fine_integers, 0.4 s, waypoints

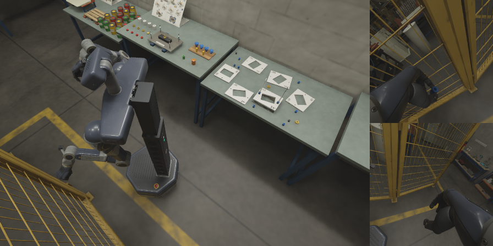R 368 -222 1185, -5 17 -98, 97 26 0, 19, tips 15 23 125, 15 71 125, 7 44 74, -10 40 66, -21 39 60. L 417 310 844, 6 -4 -100, -61 -80 0, 5, tips 15 -31 125, 16 -59 126, 6 -44 68, -10 -41 60, -21 -40 55. Base. Camera -390 631 2105, 5 -54 -84, -99 -10 0
36782,-22177,118487,-18272,-23729,-1590,1903,1505,2316,12457,1542,7057,12540,651,4381,7415,-966,3998,6599,-2107,3862,5988,41710,31045,84434,29555,-9961,1026,509,1485,-3126,12463,1558,-5877,12621,649,-4393,6796,-1005,-4110,6022,-2124,-4001,5473,0,0,0

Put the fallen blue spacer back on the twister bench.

36751,-22288,118486,-18274,-23729,-1586,1903,1505,2316,12457,1542,7057,12541,651,4381,7416,-966,3999,6599,-2107,3862,5988,47300,21206,91929,27071,-13144,3407,0,1539,-4049,12250,1755,-4933,12335,650,-4393,6577,-1004,-4210,5871,-2142,-4101,5331,1,-2,0
